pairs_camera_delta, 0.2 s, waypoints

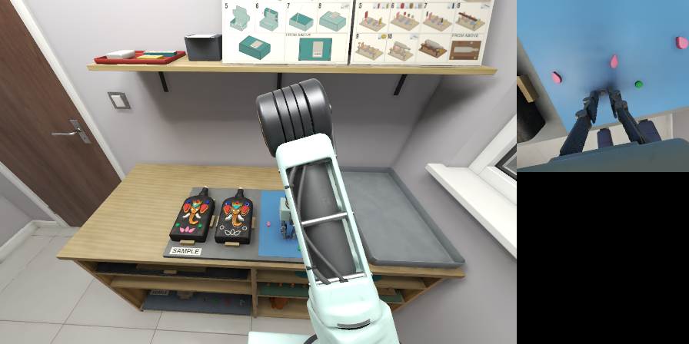R 125 252 776, -1 78 63, 100 3 -3, 24. Base. Camera 734, 0 -77 -64

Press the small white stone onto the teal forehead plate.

position x=+0 y=+4 z=+3 rotation rx=+0.1 ry=+0.0 rz=+0.1
